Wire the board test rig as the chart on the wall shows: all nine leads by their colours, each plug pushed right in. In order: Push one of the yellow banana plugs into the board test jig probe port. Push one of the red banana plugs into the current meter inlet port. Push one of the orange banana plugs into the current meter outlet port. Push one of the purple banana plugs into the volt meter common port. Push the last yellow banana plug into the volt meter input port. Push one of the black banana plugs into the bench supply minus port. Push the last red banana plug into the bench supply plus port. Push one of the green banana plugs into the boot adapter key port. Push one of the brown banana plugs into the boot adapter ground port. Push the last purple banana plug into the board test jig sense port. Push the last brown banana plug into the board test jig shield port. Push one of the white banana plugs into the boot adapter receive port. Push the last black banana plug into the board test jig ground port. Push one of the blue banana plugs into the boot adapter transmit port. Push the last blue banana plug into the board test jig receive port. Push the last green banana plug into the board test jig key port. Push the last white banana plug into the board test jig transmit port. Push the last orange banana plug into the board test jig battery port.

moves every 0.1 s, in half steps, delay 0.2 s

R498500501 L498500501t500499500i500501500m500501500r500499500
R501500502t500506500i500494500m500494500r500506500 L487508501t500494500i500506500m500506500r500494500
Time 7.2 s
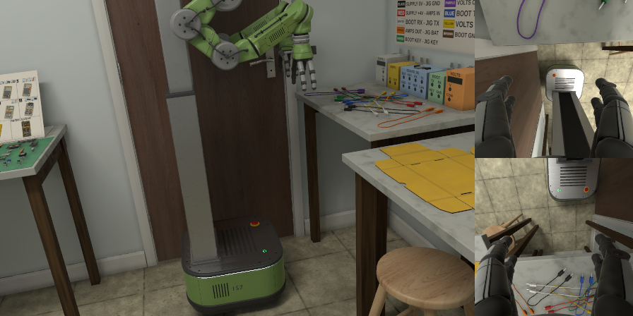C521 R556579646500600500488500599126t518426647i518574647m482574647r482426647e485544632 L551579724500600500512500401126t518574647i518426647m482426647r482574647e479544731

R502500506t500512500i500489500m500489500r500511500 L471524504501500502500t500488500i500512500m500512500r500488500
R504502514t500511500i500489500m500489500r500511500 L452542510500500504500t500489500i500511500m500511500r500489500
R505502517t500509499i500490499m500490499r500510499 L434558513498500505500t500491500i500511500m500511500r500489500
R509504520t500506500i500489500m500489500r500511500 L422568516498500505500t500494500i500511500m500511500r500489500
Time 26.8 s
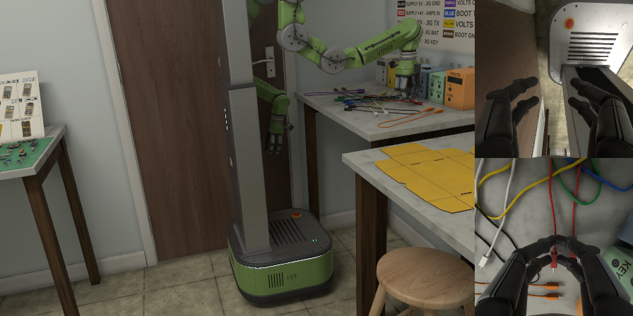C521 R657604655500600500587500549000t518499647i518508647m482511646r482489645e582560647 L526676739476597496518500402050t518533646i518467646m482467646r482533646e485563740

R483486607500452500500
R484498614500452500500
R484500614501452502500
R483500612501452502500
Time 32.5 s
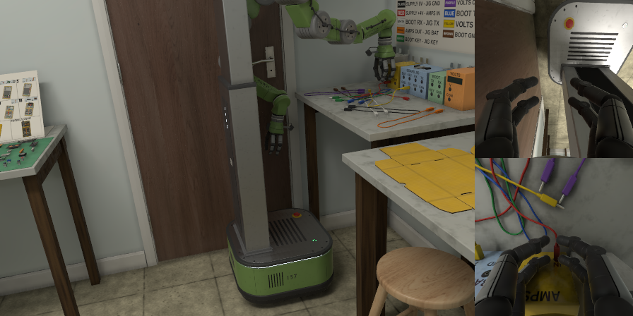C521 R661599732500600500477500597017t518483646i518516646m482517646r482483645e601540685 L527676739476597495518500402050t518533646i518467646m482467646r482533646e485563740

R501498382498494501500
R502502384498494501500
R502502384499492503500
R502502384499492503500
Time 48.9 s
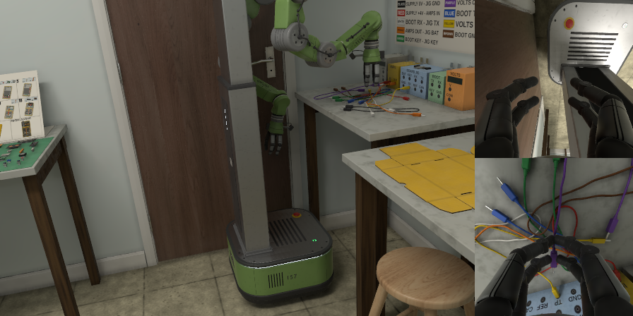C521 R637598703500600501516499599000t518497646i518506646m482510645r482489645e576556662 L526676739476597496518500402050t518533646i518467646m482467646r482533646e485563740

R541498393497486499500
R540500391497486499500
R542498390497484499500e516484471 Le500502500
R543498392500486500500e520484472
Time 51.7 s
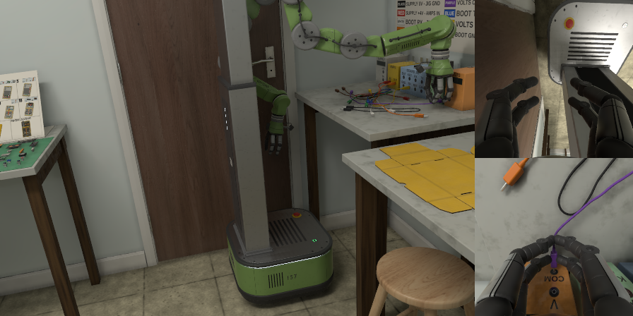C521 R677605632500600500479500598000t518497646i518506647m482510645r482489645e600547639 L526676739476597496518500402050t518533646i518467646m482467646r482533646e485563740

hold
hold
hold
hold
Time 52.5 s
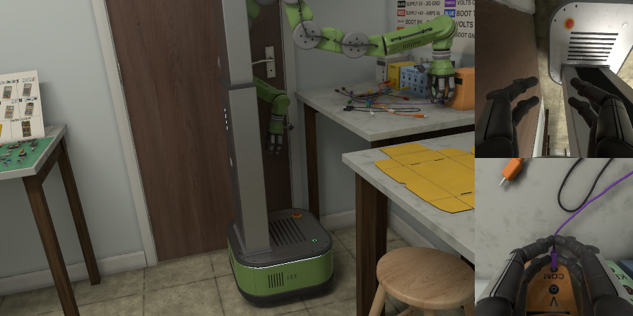C521 R678604632500600500479500598000t518497646i518506647m482510645r482489645e601547639 L526676739476597496518500402050t518533646i518467646m482467646r482533646e485563740

R528496505
R531498506
R526500504
R524498505501498497500
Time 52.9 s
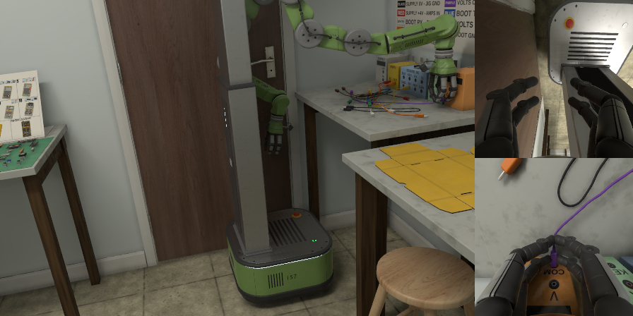C521 R680604633499600500479500598000t518497646i518506646m482510645r482489645e604545639 L526676739476597496518500402050t518533646i518467646m482467646r482533646e485563740

R520498502
R512498502
R504498500
R503498501
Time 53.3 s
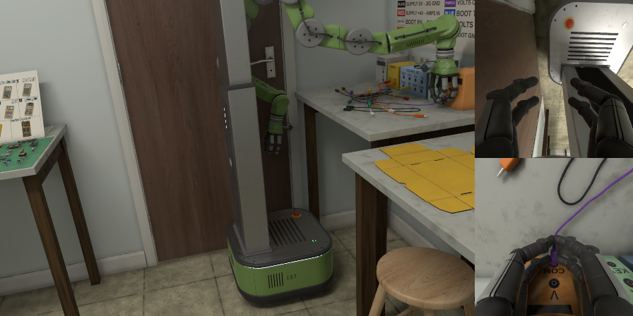C521 R681604633499600500479500598000t518497646i518506646m482510645r482489645e606545639 L526676739476597496518500402050t518533646i518467646m482467646r482533646e485563740

hold
hold
hold
R505498502500500500500t500525483i500463473m500465477r500535478
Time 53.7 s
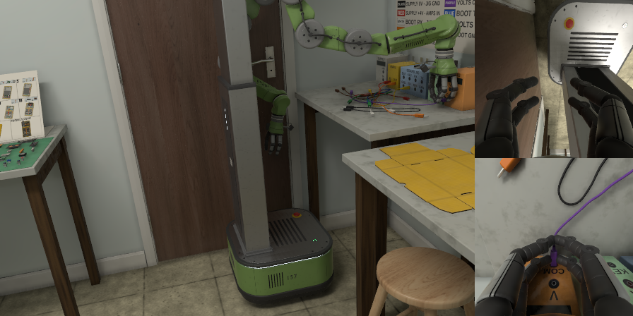C521 R680604633500600500479500598000t518497646i518506646m482510645r482489645e604546639 L526676739476597496518500402050t518533646i518467646m482467646r482533646e485563740

R503494503t500510492i500480487m500480489r500520489
R499476507t500489499i500505498m500502499r500498499
R490458517499496498500t500481501i500517500m500512501r500489501
R474458551499482498500t500482502i500519502m500515502r500489501
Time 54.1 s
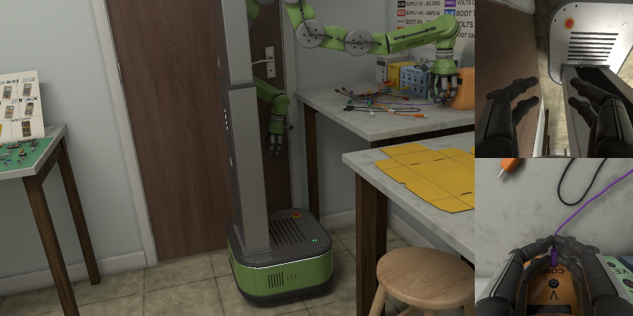C521 R680604633499600500479500598000t518495645i518506646m482510646r482488646e604545639 L526676739476597496518500402050t518533646i518467646m482467646r482533646e485563740

R458478584500470500500t500490501i500513502m500512502r500490502
R452490601501464502500m500504501r500496501
R452496606501462502500r500499500
R453500608501460502500
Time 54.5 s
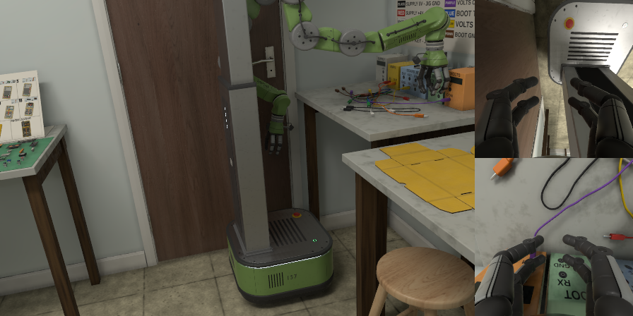C521 R675597645501600500465501594030t518477647i518522646m482523647r482477647e599546644 L526676739476597496518500402050t518533646i518467646m482467646r482533646e485563740

R454502605501460502500
R454500605501462502500
R454500605502462499500e473500533
R454500605502462499500e475498533
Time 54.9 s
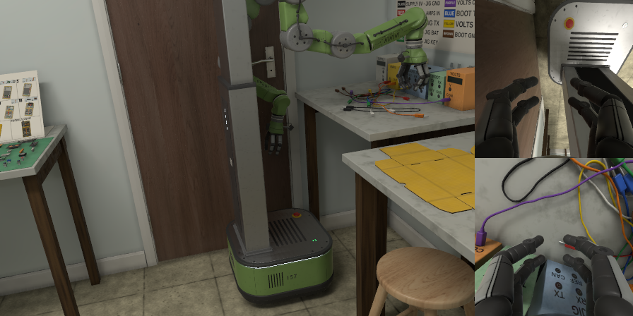C521 R665597667500600499440501580030t518477646i518523647m482523647r482477647e592548652 L526676739476597496518500402050t518533646i518467646m482467646r482533646e485563740

R453500603501462502500e482498534
R453502603501462502500e485498535 Le500502500
R454500605503462501500
R454500605502462499500
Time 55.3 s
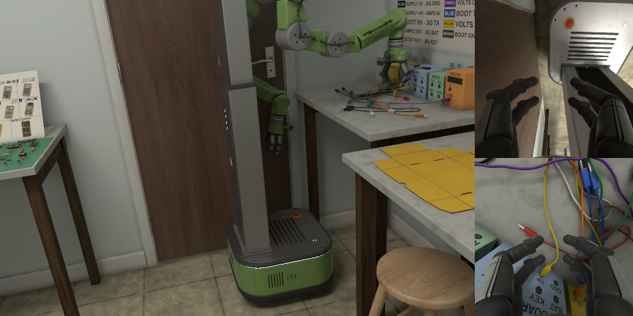C521 R656598690500600499420501560030t518477646i518523647m482523647r482477647e586548659 L526676739476597496518500402050t518533646i518467646m482467646r482533646e486563740

R455500602502462499500
R456506600501462502500
R460516589501462502500
R475530557502470499500
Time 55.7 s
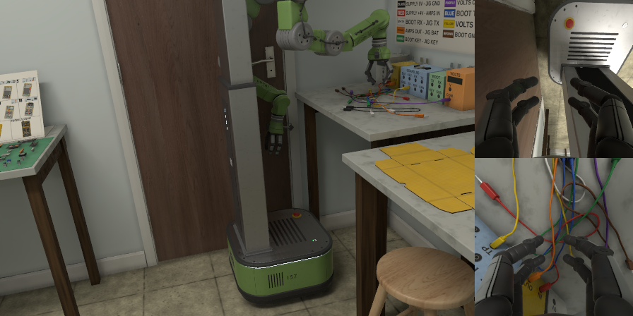C521 R646598712500600499406501535030t518477646i518523647m482523647r482477647e584547667 L526676739476597496518500402050t518533646i518467646m482467646r482533646e485563740

R488538523502480499500
R497528503502490499500
hold
hold
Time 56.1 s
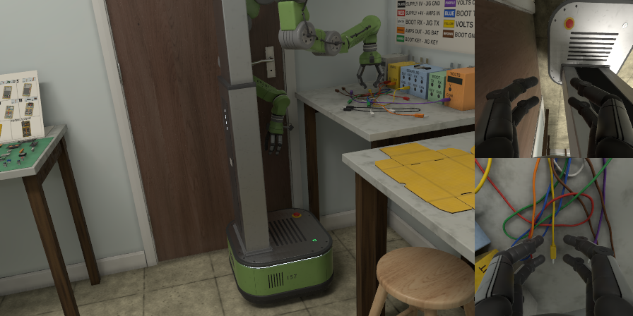C521 R642605723500600499401500516030t518477646i518523647m482523647r482477647e583548673 L526676739476597495518500402050t518533646i518467646m482467646r482533646e485563740

hold
R502498506502504499500t500502500i500497500m500496500r500503500
R504500514503508501500t500503499i500496499m500494498r500505499
R503512512t500512496i500482494m500481493r500518494
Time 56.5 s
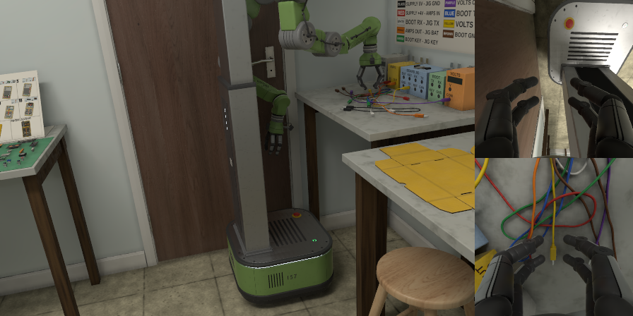C521 R642605723500600500401500516030t518477646i518523647m482523647r482477647e583549673 L526676739476597496518500402050t518533646i518467646m482467646r482533646e485563740

R502526504500502500500t500503500i500498500m500499500r500502500
R499526498t500507498i500489496m500489496r500511496
R498516496t500496502i500506503m500508503r500494503
R495506485r500494502
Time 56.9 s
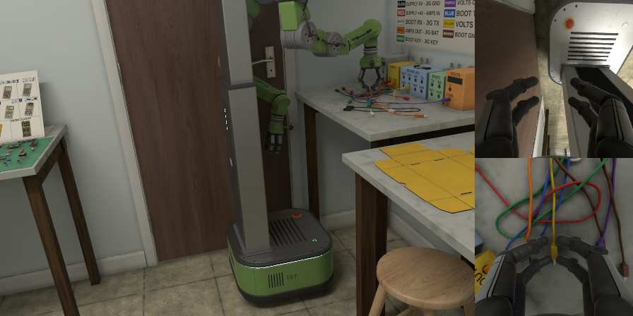C521 R643609725500600500402500519013t518484645i518513644m482512644r482487644e585549674 L526676739476597496518500402050t518533646i518467646m482467646r482533646e485563740

R493504475t500496502m500508503r500493503
R495502485m500503501r500497501
R500502500
R501502506t501499501i500501500
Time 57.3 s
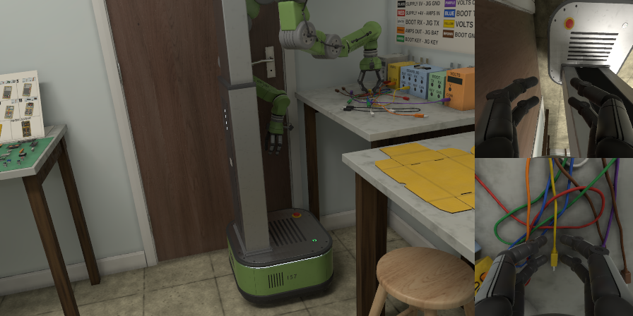C521 R642610723500600501402500519019t518483646i518517646m482518646r482482646e583551672 L526676739476597495518500402050t518533646i518467646m482467646r482533646e485563740

Rt500498501
hold
hold
hold
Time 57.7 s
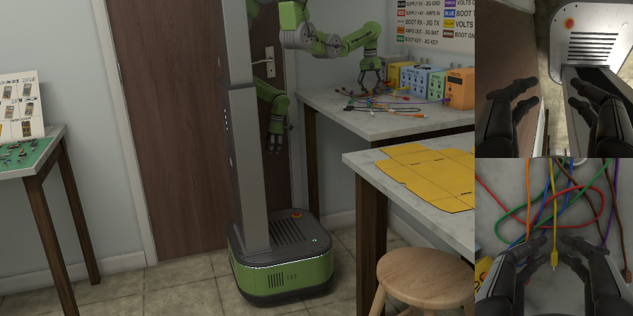C521 R642610723500600500402500519020t519483646i518518647m482519647r482481647e583551673 L526676739476597496518500402050t518533646i518467646m482467646r482533646e485563740

Rt499498501i500499500m500499500r500501500
R499504498t499504501i500495500m500495500r500505500
hold
R499506498t500505500i500495500m500495500r500506500
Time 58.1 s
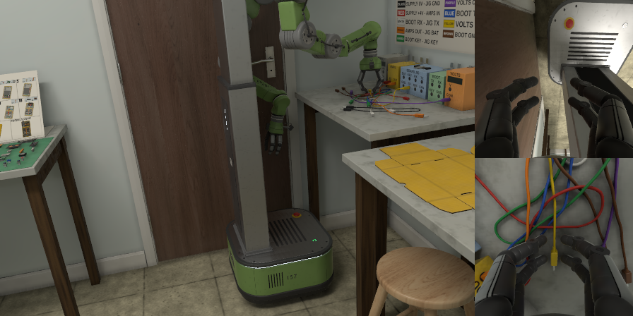C521 R642610723500600500402500519020t519482646i518518647m482518647r482482647e583551673 L526676739476597496518500402050t518533646i518467646m482467646r482533646e485563740

Rt500506500i500495500m500495500r500506500
R496508500t500501500i500495500m500495500r500506500
Ri500495500m500499500r500501500
Rt499500499i500494500
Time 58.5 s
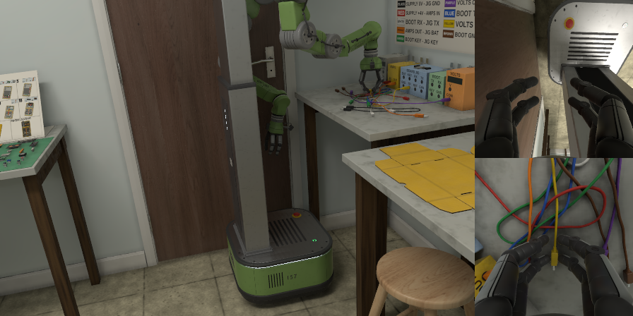C521 R643610723501600500402501519010t519486647i518512647m482513647r482488647e584551673 L526676739476597496518500402050t518533646i518467646m482467646r482533646e485563740

Ri500494500m500500499
Ri500494499r500501499
Ri500494499
Rt500504498i500494497m500493497r500507497
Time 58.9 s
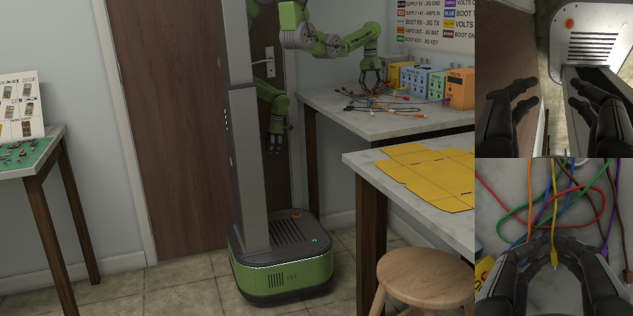C521 R643610723501600500402501519006t519485647i518506647m482513647r482487647e583551673 L526676739476597496518500402050t518533646i518467646m482467646r482533646e485563740

Rt500513494i500483490m500480491r500520490
Rt500523489i500471480m500467482r500534481
Rt500529484i500464471m500460473r500541472
hold
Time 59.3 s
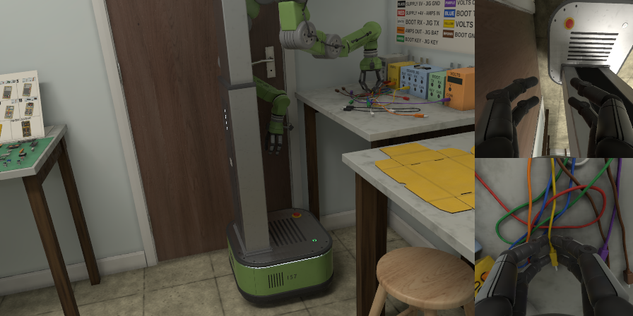C521 R643610723501600500402501519000t519486645i518502645m482511646r482489646e583551673 L526676739476597496518500402050t518533646i518467646m482467646r482533646e485563740

R497494497r500540473
R497474497501504502500t499523487i500467474m500462474
R502446495500512500500
R503420486500524500500
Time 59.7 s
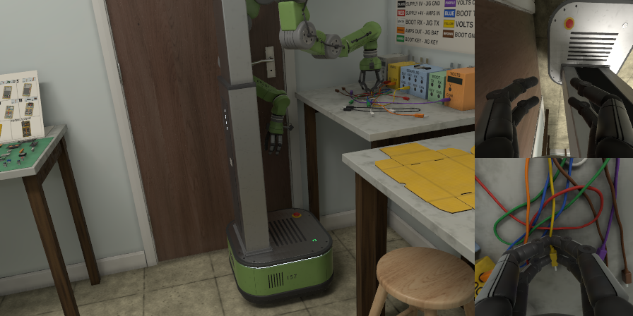C521 R642610723500600500402500519000t519491644i518499644m482510645r482489646e583551673 L526676739476597496518500402050t518533646i518467646m482467646r482533646e485563740

R509422461498532501500t500523486
R516444427498534501500
R523472403499534503500i500466473
R527488392501534502500e495496452 Le500502500
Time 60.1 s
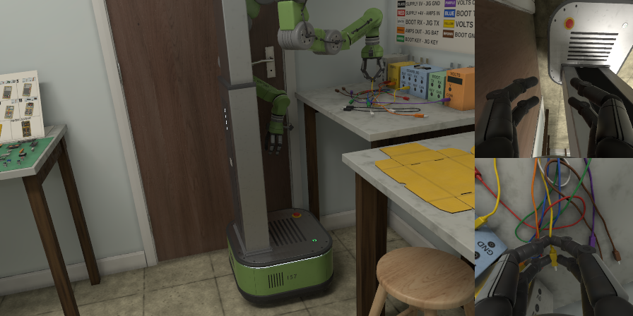C521 R644595717500600500407500537000t519491644i518500644m482511645r482489646e584547671 L526676739476597495518500402050t518533646i518467646m482467646r482533646e485563740

R528496390500536500500
R528500390498536501500
R526500390498534501500
R525500391498534501500
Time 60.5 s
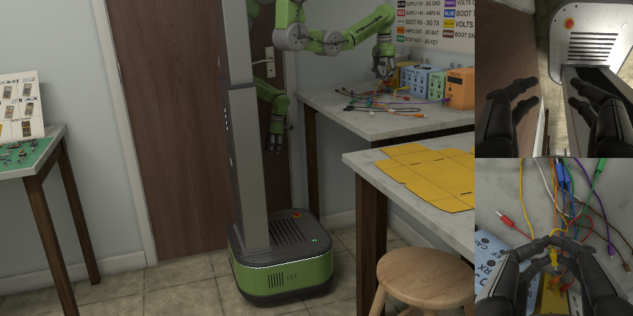C521 R649593695500600501419499559000t519491644i518500644m482511645r482489646e582546662 L526676739476597496518500402050t518533646i518467646m482467646r482533646e485563740

R525498393498534501500
R527498392498534501500
R527498392498534501500
R527498392497534499500
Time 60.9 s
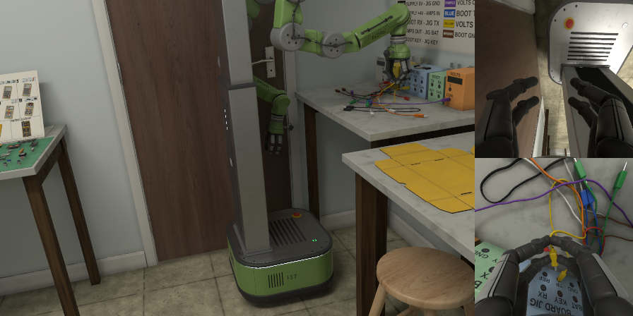C521 R655593672500600501436499577000t519491644i518500644m482511645r482489646e582547654 L526676739476597496518500402050t518533646i518467646m482467646r482533646e485563740

R525498393497534499500
R525498393498534501500
R532498397498534501500
R539500404497534499500
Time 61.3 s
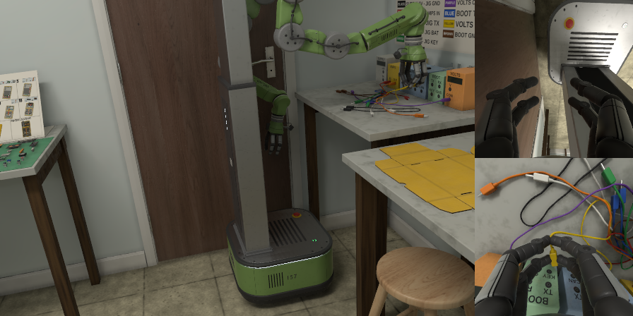C521 R661593650500600501458499591000t519491644i518500644m482511645r482489646e586547647 L526676739476597496518500402050t518533646i518467646m482467646r482533646e485563740

R545500428499528498500
R548500460499518498500
R537498484497510499500
hold
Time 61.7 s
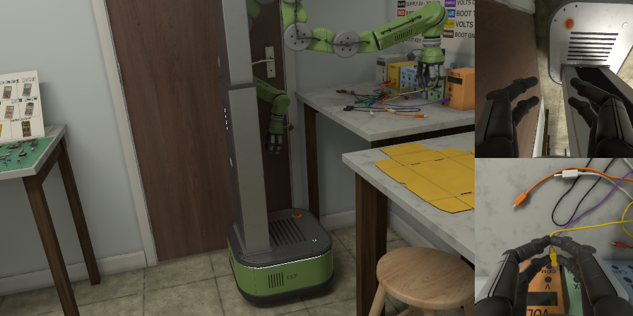C521 R670593632499600501479499598000t519491644i518500644m482511645r482489646e594546640 L526676739476597496518500402050t518533646i518467646m482467646r482533646e485563740

R502498504499500498500
hold
hold
hold
